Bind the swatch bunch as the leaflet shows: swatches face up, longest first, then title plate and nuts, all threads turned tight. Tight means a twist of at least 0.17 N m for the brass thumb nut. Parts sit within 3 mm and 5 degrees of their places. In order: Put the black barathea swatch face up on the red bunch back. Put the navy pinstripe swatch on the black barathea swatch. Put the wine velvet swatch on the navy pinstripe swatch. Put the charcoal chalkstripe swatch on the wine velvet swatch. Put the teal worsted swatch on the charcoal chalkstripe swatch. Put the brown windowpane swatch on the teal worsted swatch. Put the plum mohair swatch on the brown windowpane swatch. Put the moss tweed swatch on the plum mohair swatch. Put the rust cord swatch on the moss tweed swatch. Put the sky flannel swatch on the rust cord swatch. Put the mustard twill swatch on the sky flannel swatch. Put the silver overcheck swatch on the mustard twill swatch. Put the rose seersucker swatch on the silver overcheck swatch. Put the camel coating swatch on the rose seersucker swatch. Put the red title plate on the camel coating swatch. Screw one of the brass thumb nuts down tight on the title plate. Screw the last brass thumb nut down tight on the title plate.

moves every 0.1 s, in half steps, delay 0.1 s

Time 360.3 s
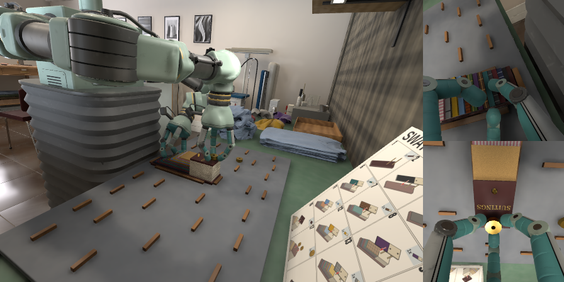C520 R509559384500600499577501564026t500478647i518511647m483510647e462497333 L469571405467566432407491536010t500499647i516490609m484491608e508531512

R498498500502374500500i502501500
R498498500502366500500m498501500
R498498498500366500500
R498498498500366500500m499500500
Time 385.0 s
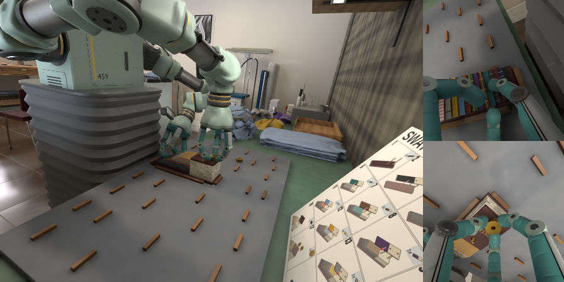C520 R509560384500600500480500402018t500483645i515507646m486510646e463477337 L470571405467566432407491536009t500500646i516490609m484491608e508531512

R498496498500572500500
R498498498500586500500
R498498498500590500500
R498496498500590500500
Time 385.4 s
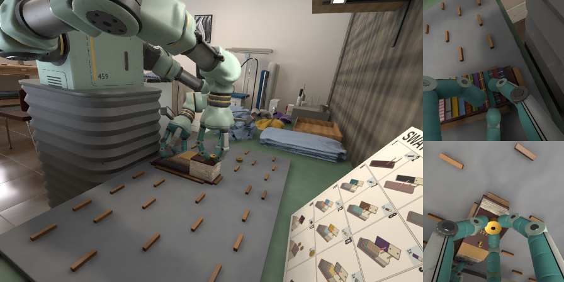C520 R509560384500600500440500420018t500483645i515507646m486509646e463478337 L470571405467566432407491536009t500500646i516490609m484491608e508531512

R498496498500572498500
R498496500500542498500
hold
R498496500500504500500
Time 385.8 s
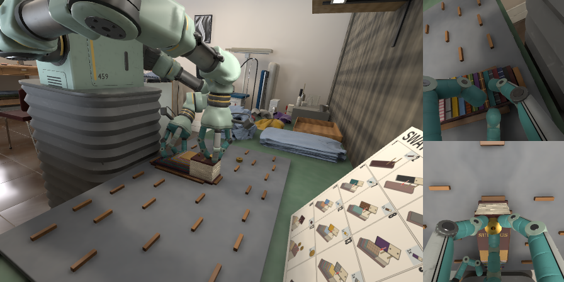C520 R509560384500600500414500448018t500483645i515507646m486509646e463479336 L470571405467566432407491536009t500500646i516490609m484491608e508531512

hold
Rm526480479
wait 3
R498494500
Ri468487478m526479479
hold
hold
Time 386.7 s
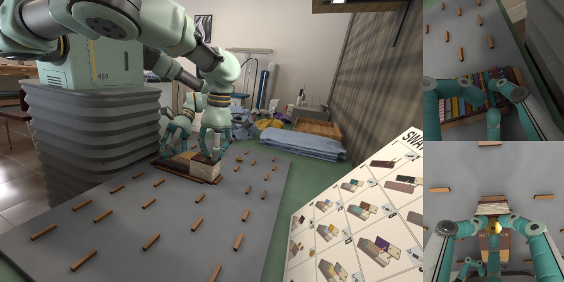C520 R509560384500600500414500449018t500483645i515508646m486509646e463479336 L470571405467566432407491536009t500500646i516490609m484491608e508531512

R498494500502532500500 Lt500508505
R498496500502564500500
R498496500500586500500
R498494500500588500500 Lt500509505
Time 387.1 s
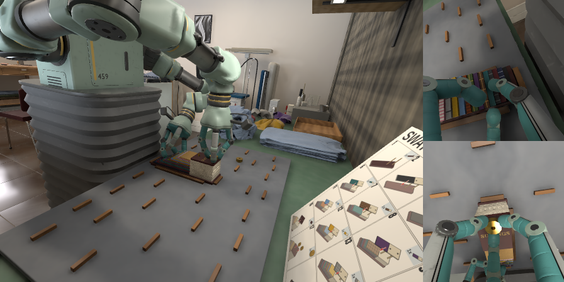C520 R509560384500600500404500470018t500483645i514508646m486509646e463480336 L470571405467566432407491536010t500499646i516490609m484491608e508531512

R498494500500588500500
R498496498500584500500e498518494
R498496500500560498500
hold
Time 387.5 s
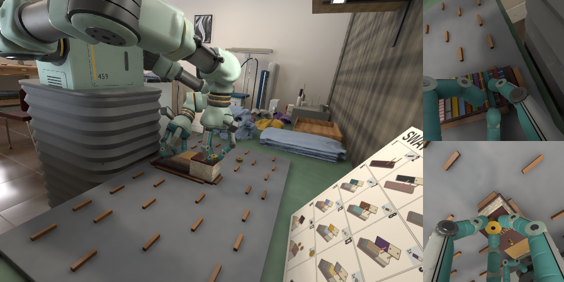C520 R509560384500600500403500523018t500483645i515508646m486509646e463483335 L470571405467566432407491536010t500499647i516490609m484491608e508531512

Lt500510505
Ri468488477
hold
R498494498500506500500
R498494498500532500500
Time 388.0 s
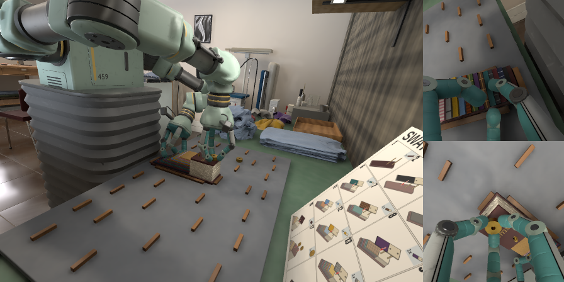C520 R509560384500600500405500530018t500483645i515508646m486509646e463483335 L470571405467566432407491536010t500499647i516490609m484491608e508531512

R498494500500562500500
R498496500500582500500
R498496500500588500500
R498496498500590500500
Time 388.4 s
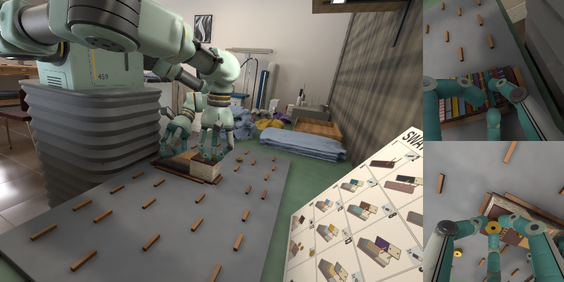C520 R509560384500600500422500562018t500483645i515508646m486509646e462485334 L470571405467566432407491536010t500499647i516490609m484491608e508531512

R498494498500586500500
R498494498500560500500 Lt500510504
hold
hold
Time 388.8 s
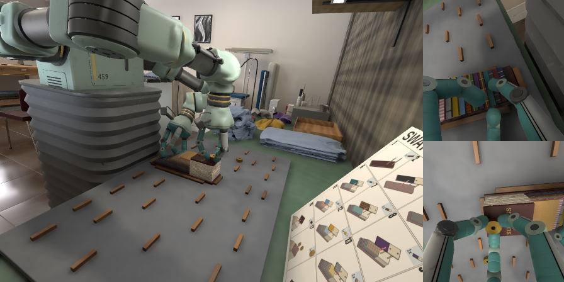C520 R509560384500600500457500590018t500483645i515507646m486510646e462487334 L470571405467566432407491536009t500500646i516490609m484491608e508531512

Rt501522488i467489477m525478479
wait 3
Lt500508505
Rt501522488i466490477m524477479
hold
R500494500
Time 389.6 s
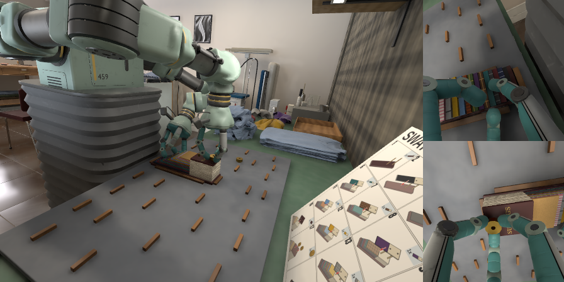C520 R509560384500600500458500591018t500483645i515507646m486509646e462487334 L470571405467566432407491536009t500500646i516490609m484491608e508531512

hold
hold
R500494498500534498500
R500494498500564498500
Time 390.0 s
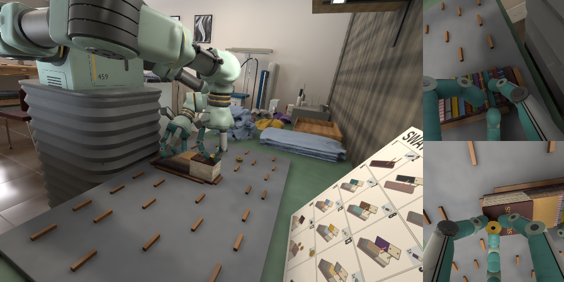C520 R509560384500600500462500592018t500483645i514508646m486509646e462487334 L470571405467566432407491536010t500500646i516490609m484491608e508531512

R500494498500586498500
R500494498500590500500
R500494498500592500500
R498494500500586500500
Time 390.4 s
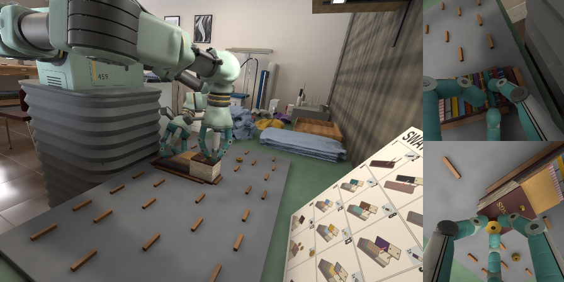C520 R509560384500600500514500599018t500483645i515505646m487512646e462490333 L470571405467566432407491536010t500499646i516490609m484491608e508531512

R500494498500560498500t501522487i466494477m523473478
R502494498500532498500t501522487i466497478m521471478
Rt501522487i465499478m520469478
Rt501522487m519467478
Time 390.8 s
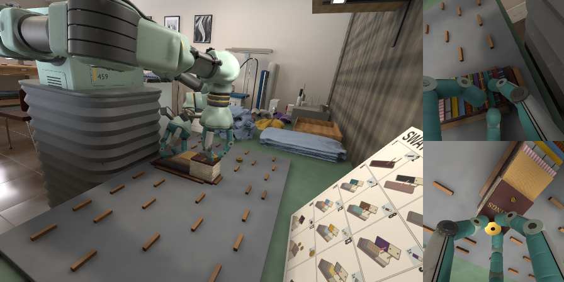C520 R509560384500600500539500592017t500483645i515502645m489514645e462492333 L470571405467566432407491536010t500499646i516490609m484491608e508531512

Rt501522487i464500478
Rt501517491i471498484m517474484
R502494498500498500500t500506497i491499496m507492496
R502494498500494500500t500499500i501500500m499500500
R502494498500492500500t500498500i501502500m498501500
R500494498500490500500t500497500i501502500m496501500
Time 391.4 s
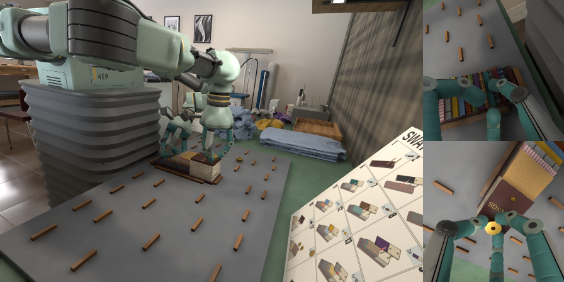C520 R509560384500600500537500593021t500481646i518502646m489516646e462492333 L470571405467566432407491536010t500499646i516490609m484491608e508531512

R498496500500490500500t500496500i501503499m496501500
R498496500500490500500t500493500i505508499m492500500
R496486502500488500500t500495501i506509500m492499501
R494474502500484500500i504509501m493498501
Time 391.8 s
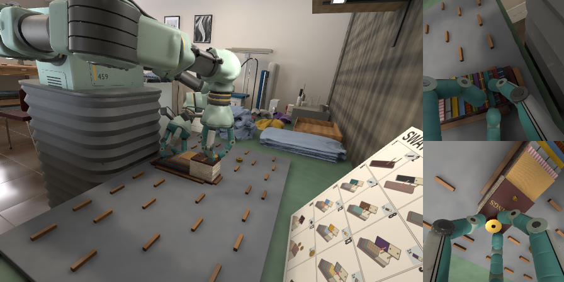C520 R509559384500600500531500595031t500476646i521507645m483516646e462490333 L470571405467566432407491536010t500500646i516490609m484491608e508531512

R496468504500466500500t500499501i501505501
R502470508500444500500m498499500
R512480520500420500500m499499500
R522490530500404500500i499500500
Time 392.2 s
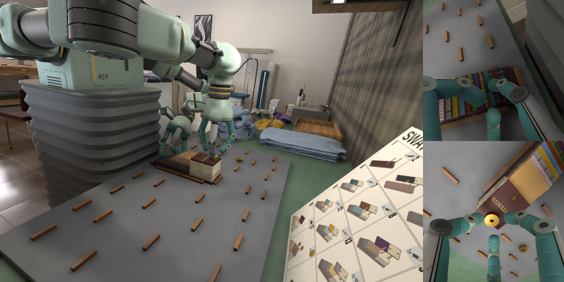C520 R510554386500600500506500600037t500474647i524513646m478514646e463485335 L470571405467566432407491536010t500499646i516490609m484491608e508531512

R528496536500394500500
R530498538500388500500
R528498540500386500500
R528498540500386500500
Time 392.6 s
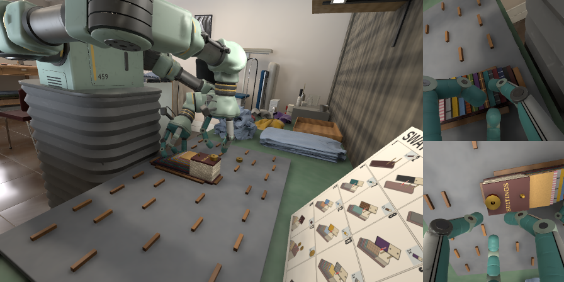C520 R515554392500600500443500582037t500474647i523513646m477513646e467482344 L470571405467566432407491536009t500500646i516490609m484491608e508531512

R528498540500388500500
R530498538502386500500
R530498538502386500500
R530498540500386500500
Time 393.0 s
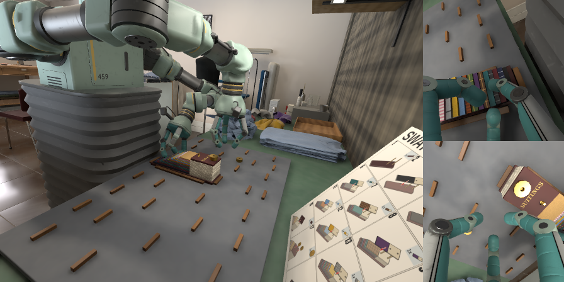C520 R520554400500600500403500525037t500474647i523513646m477513646e471480353 L470571405467566432407491536009t500500646i516490609m484491608e508531512

R530498540500386498500
R530498540500386498500
R530496538502386498500
R528498540500386500500
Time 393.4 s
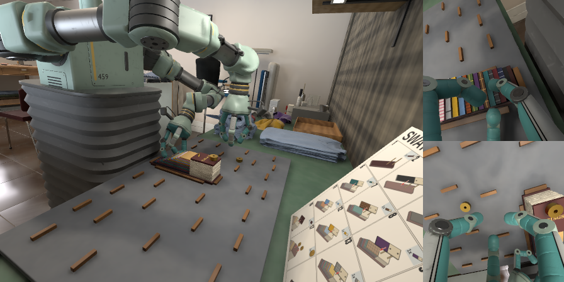C520 R526554407500600500410500456037t500474647i523513646m477513646e474480364 L470571405467566432407491536009t500500646i516490609m484491608e508531512

R530498540500386500500
R528498540500388500500
R528498536502394500500
R524502532502404500500
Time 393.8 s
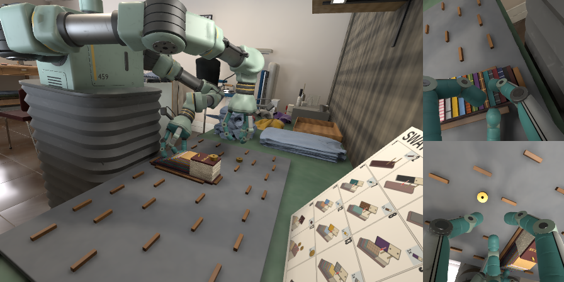C520 R532554415499600500460500408037t500474647i523513646m477513646e476482376 L470571405467566432407491536009t500500646i516490609m484491608e508531512

R518522524500424498500
R510546518500448498500
R504566508500472498500
R500574502e500570516 Le496506498
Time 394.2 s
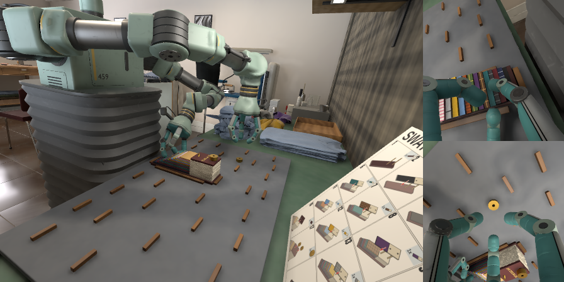C520 R536559419500600500503500400037t500474647i523513646m477513646e476488384 L470571405467566432407491536010t500500646i516490609m484491608e509531512

R498564498e500568508
R496546498500500500500e496556506 Lt500508505
R498522498e496530508
Re498518508
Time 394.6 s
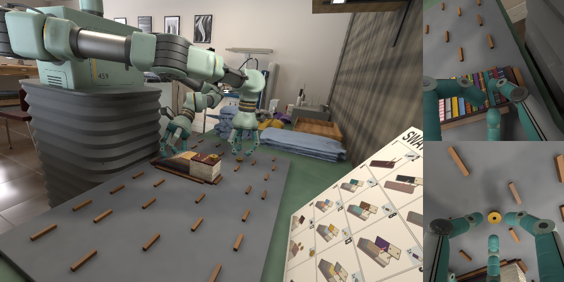C520 R536570419500600500506500400037t500474647i523513646m477513646e476497384 L470571405467566432407491536010t500499646i516490609m484491608e508531512

hold
Lt500509505
hold
R496498498
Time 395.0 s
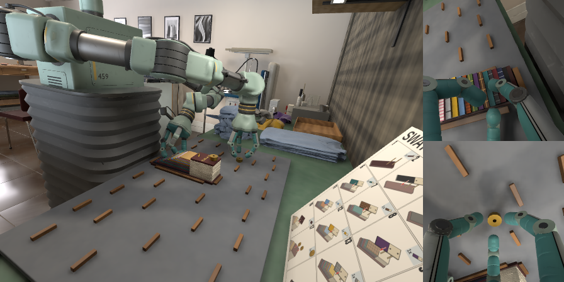C520 R536570420500600500506500400037t500474647i523513646m477513646e476498384 L470571405467566432407491536010t500499646i516490609m484491608e508531512

Lt500510505
R496502496
R498510494
R496518494
R496522496
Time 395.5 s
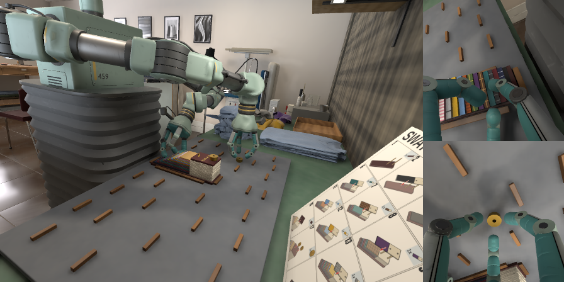C520 R536572419500600500506500400037t500474647i523513646m477513646e476499384 L470571405467566432407491536010t500499647i516490609m484491608e508531512

R496518498
Lt500510505
hold
hold
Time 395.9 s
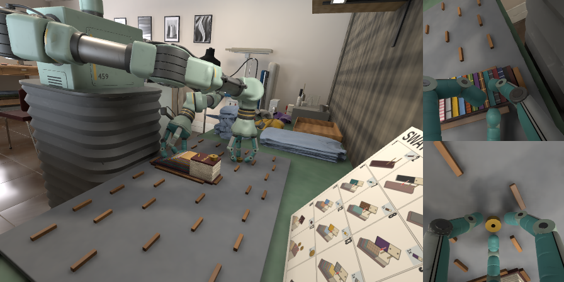C520 R536575419500600500506500400037t500474647i523513646m477513646e476501385 L470571405467566432407491536010t500499647i516490609m484491608e508531512

hold
hold
R496498498
R496500498
Lt500511505
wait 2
Rt500505500i497498500m503498500
R496500498i496498500m504498500
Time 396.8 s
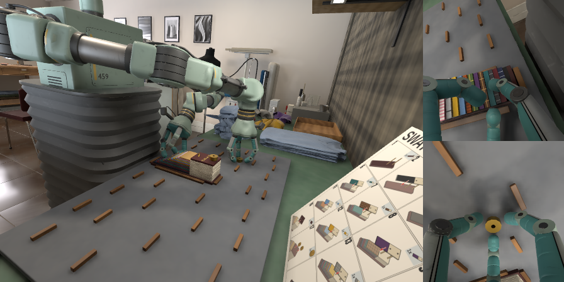C520 R536575419500600500506500400037t500474647i523513646m477513646e476501385 L470571405467566432407491536009t500500646i516490609m484491608e508531512

Rt500505500i496498500m504498500
R496502498t500505500i496498500m504498500
Rt500505500i496498500m504497500
R496496500t500505500i496497500m504497500
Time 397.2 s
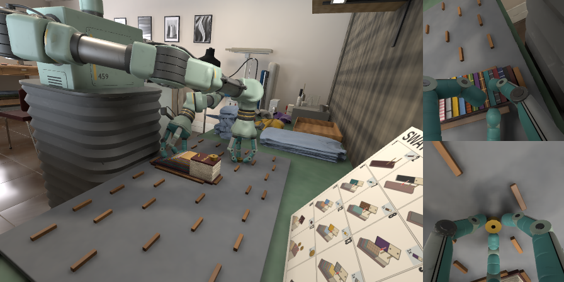C520 R536576419500600500506500400025t500481647i518511646m482511647e476502385 L470571405467566432407491536009t500500647i516490609m484491608e508532512

R496484498t500506500i496497500m504497500 Lt500509504
R496466498t500502499i498499499m502499499
R498442498500498500500t500505497i494496497m506497497
R498422498500494500500t500507496i491495495m509495495
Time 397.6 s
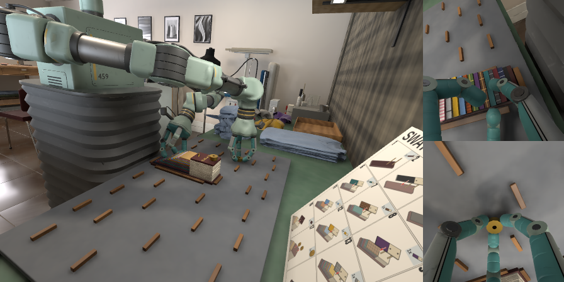C520 R536572419500600500506500400021t500483647i517510647m483510647e476498383 L470571405467566432407491536010t500500646i516490609m484491608e508532512

R496416498500474500500
R494422496500454500500t500506497m508495496 Lt500508505
R482438486502438500500i492495496
R470454474502436500500
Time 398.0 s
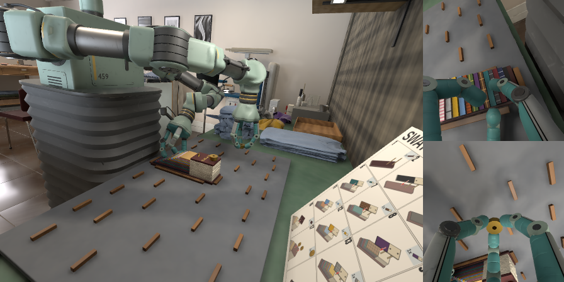C520 R535559419500600500525500403020t500484646i516510646m484509646e476488380 L470571405467566432407491536009t500500646i516490609m484491608e508532512

R458474461500444500500
R451490457500454502500
R449498455500460502500e485494424 Lt500508504
R449500455500462502500
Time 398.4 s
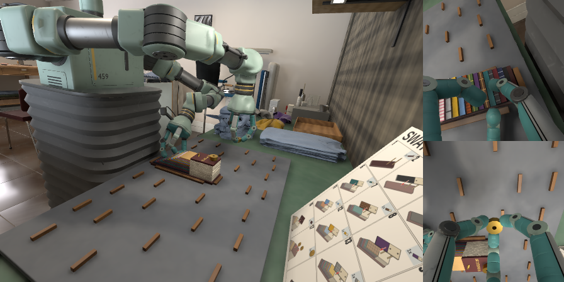C520 R528554412500600500556500417020t500484646i516510646m484509646e475484365 L470571405467566432407491536009t500500646i516490609m484491608e508531512

R449498455500462500500
R449498453500464500500
R449498453500462500500
R449500453500462502500 Lt500507505
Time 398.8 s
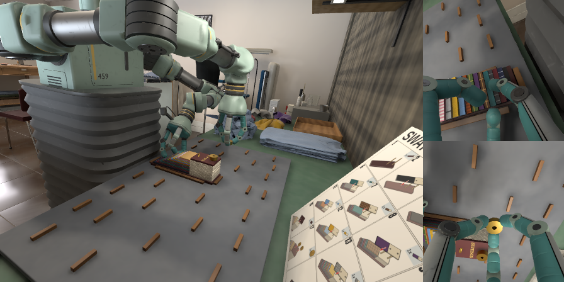C520 R520554404500600500574500433020t500484646i516510646m484509646e471482352 L470571405467566432407491536009t500500646i516490609m484491608e508531512

R449500455500462502500
R449500455500462502500
R449498455500462500500
R449498455500462500500
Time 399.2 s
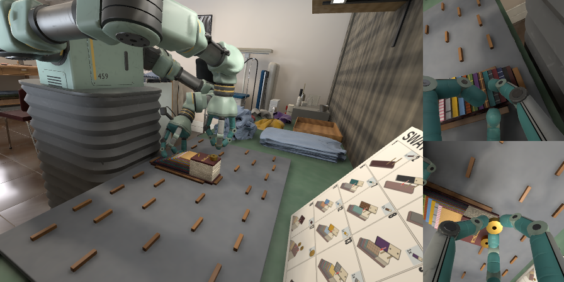C520 R511555396500600500588500453020t500484646i516510646m484509646e466480342 L469571405467566432407491536010t500499647i516490609m484491608e508531512

R451498455500464500500
R453500457500464502500 Lt500509504
R462500464500470502500
R472498474500478502500
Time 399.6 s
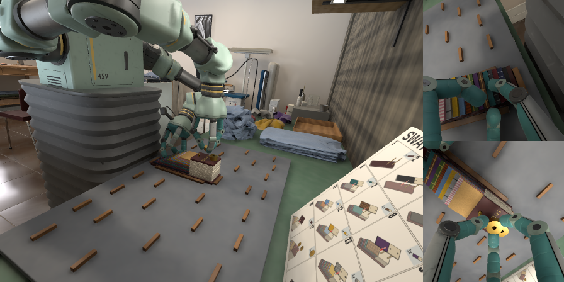C520 R502555387500600500597500474020t500484646i516510646m484509646e461478333 L469571405467566432407491536010t500499646i516490609m484491608e508531512

R484498486
R492498492500496500500
hold
hold
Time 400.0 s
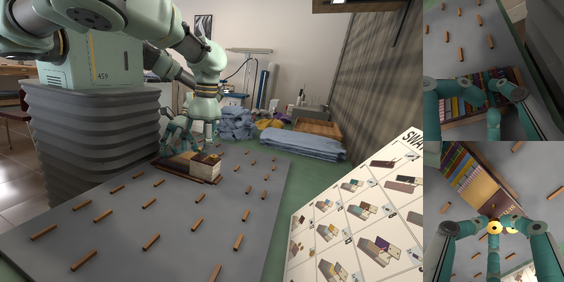C520 R500555385500600500598500481020t500484646i516510646m484509646e459477331 L470571405467566432407491536009t500500646i516490609m484491608e508531512

hold
hold
hold
R500498500
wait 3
R494498508
R490498518
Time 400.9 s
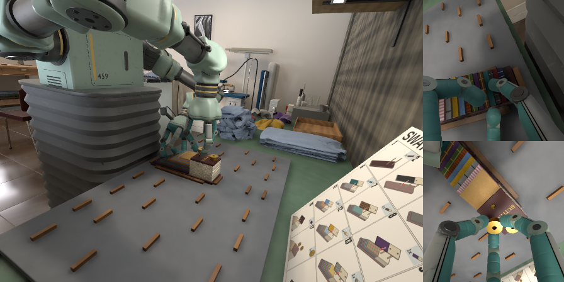C520 R500555385500600500598500481020t500484646i516510646m484509646e459477331 L470571405467566432407491536009t500500646i516490609m484491608e508531512

R486500526
R488504526
R490508516
R494514508i492496496m507494496
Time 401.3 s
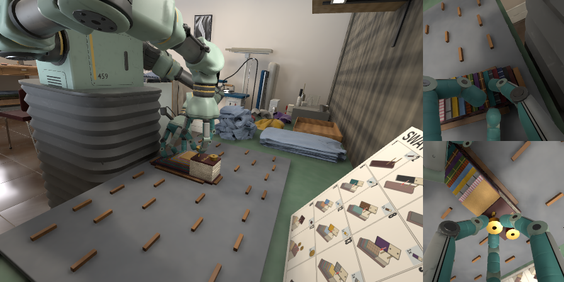C520 R498556389500600500598500481020t500484646i516510646m484509646e461478333 L470571405467566432407491536009t500500646i516490609m484491608e508531512

R496514500
R498512500
R500510498
R498508500500508500500
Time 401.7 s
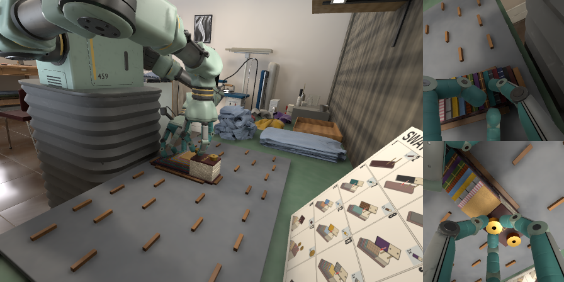C520 R498558390500600500598500481020t500483646i516510646m484508646e461480334 L469571405467566432407491536009t500500646i516490609m484491608e508531512

R498504500500546500500e500520496
R500500500500590500500
R500502500500622500500
R500502500500632500500
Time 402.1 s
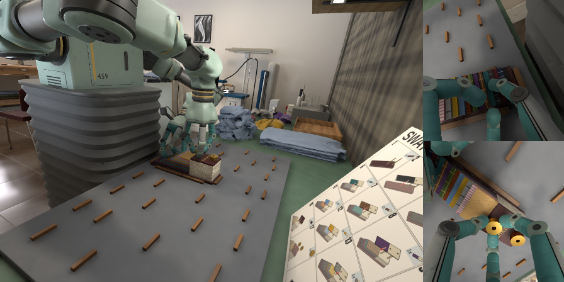C520 R498559390499600500586500449020t500483646i515509646m484508646e461483333 L469571405467566432407491536009t500500646i516490609m484491608e508531512

R500500500500634498500e498542492
R500500500500636498500t500506498i493496497m508496496
R500500500500636500500
R500502500500636500500
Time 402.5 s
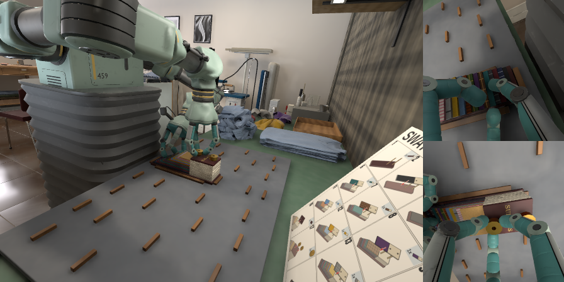C520 R498559390500600500520500402020t500483646i515510646m484509646e461490332 L470571405467566432407491536009t500500646i516490609m484491608e508531512

R502500498500634500500
R502502498500634500500
R502500498500634500500 Lt500508504
R500500498500636500500
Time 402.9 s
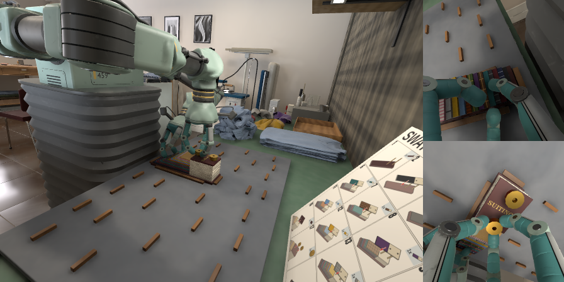C520 R498559390499600500441500419020t500484646i516510646m484510646e461495331 L470571405467566432407491536009t500500646i516490609m484491608e508531512

R500500498500636500500e496544500
R500502496500636500500 Lt500507505
R500502496498634500500
R498500496498634500500e496546506
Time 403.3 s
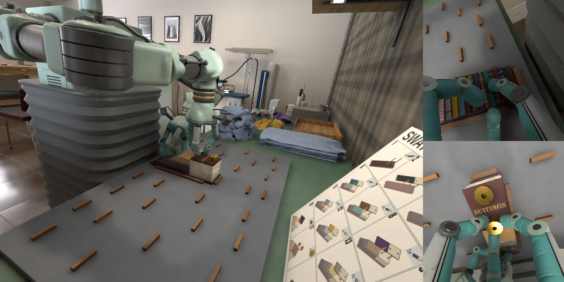C520 R499559390500600501400500491020t500484646i516510646m484510646e460503331 L469571405467566432407491537010t500499646i516490609m484491608e508531512

R498500498498634500500
R498502498500634500500 Lt500509504
R498502498500634500500e496526504
R498500498500634500500e498512502
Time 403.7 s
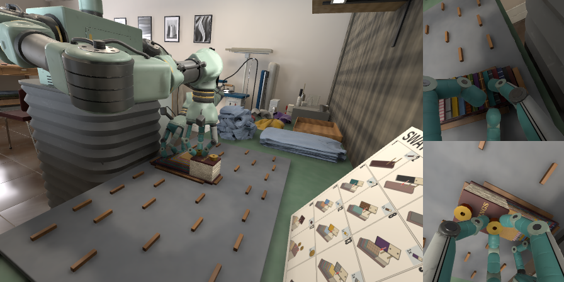C520 R498559390500600500426500567020t500484646i516510646m484510646e459510332 L469571405467566432407491536010t500499646i516490609m484491608e508531512

R496500498500634500500e500504502
R496500498500634500500e500502500
R496500498500634500500i491497496m506494497e500500500
R496500500500634500500e500506502
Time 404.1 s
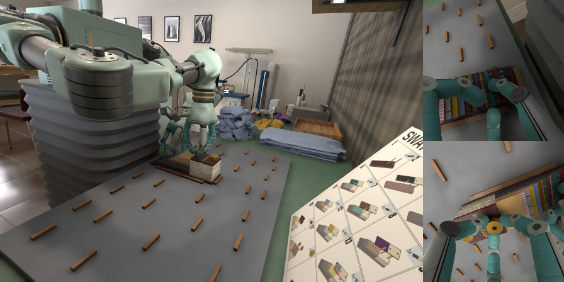C520 R498559389500600500501500600020t500484647i517509646m485510646e459510332 L469571405467566432407491536010t500500646i516490609m484491608e508531512

R498500500500636500500
R498502500500628500500
R498500500500588500500
hold
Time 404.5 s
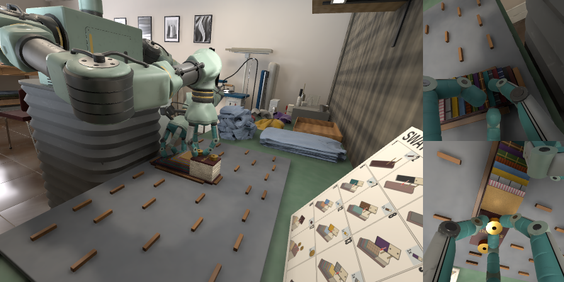C520 R498559390500600500573500568020t500483647i516510646m484509646e459514333 L469571405467566432407491536010t500500646i516490609m484491608e508531512

R498500498500512500500
hold
hold
R500500498500496500500t500505498i494497498m506496498
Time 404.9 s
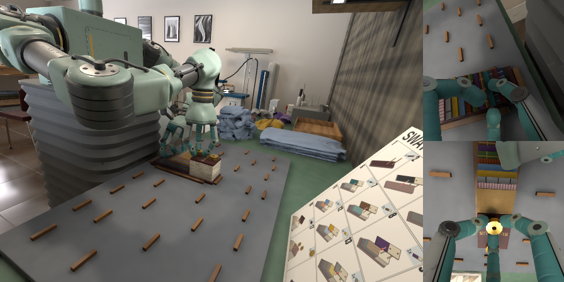C520 R498559390500600500580500560020t500484647i516510646m484509646e459514334 L469571405467566432407491536010t500500646i516490609m484491608e508531512

R500500498500492500500t500502499i498499499m502499499
R500500500500484500500t500499500i501500500m499500500
R500500500500470500500t500498500i502501500m498501500
R500498500500434500500t500497500i503502500m497502500
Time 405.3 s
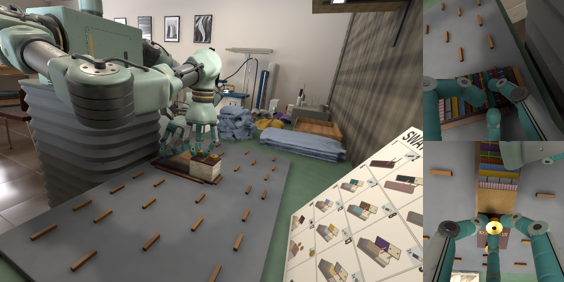C520 R498559390500600500576501565022t500482647i517510646m483509646e459514334 L469571405467566432407491536010t500500646i516490609m484491608e508531512

R498496498500396500500t500496500i503502500m497502500
R498496498500370498500i502501500
R498496498502362500500t500496500m499501500
R500496500502360500500
